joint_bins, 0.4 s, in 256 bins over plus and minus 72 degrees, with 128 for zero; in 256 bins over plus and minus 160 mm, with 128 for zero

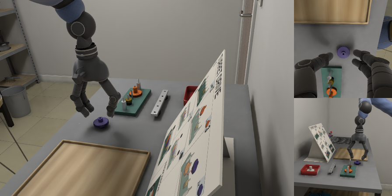R joints 126 32 -120 123 -67 20 18, 634 -128 886, 0 -1 -100, -93 36 -1, 58, tips 0 -41 177, 15 39 178, -15 39 178. Torso joints 505. Base. Camera 796 -805 1282, -1 88 -48, 100 -4 -8

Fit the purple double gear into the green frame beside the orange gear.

126 128 128 128 129 126 128 96 128 128 128 128 128 128 128 128 128 128 128 128 128
